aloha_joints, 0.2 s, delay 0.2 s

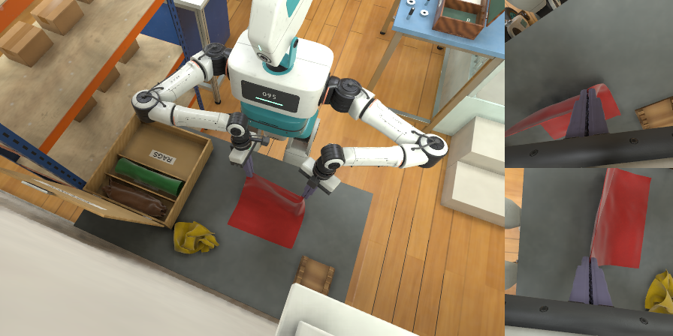R joints 97 24 -90 126 -96 79 16, 345 -2 933, 18 20 -96, 98 -7 17, 2. L joints 94 69 -86 137 -90 85 -133, 353 226 933, 17 -11 -98, 37 93 -4, 2. Torso joints 328. Base. Camera 752 183 1983, -37 -16 -91, -35 94 -2
[1.641, 1.205, -1.506, 2.388, -1.579, 1.478, -2.326, 0.01, 1.697, 0.428, -1.577, 2.198, -1.671, 1.380, 0.272, 0.01, 0.328, 0.000, 0.000, 0.000]

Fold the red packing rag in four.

[1.637, 1.195, -1.506, 2.366, -1.576, 1.478, -2.333, 0.00, 1.691, 0.434, -1.571, 2.173, -1.655, 1.377, 0.243, 0.00, 0.328, 0.000, 0.000, 0.000]
